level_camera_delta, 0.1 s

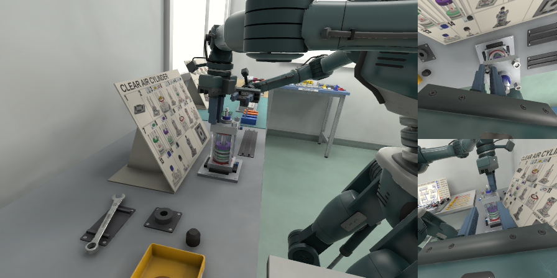R 127 176 856, -32 1 -95, -95 0 32, 40. L 31 194 652, -1 100 0, 65 1 76, 12. Base. Camera 1143, 3 37 93, 100 -7 0

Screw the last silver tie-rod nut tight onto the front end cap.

R500500500 L500500500499554500488 B500500500
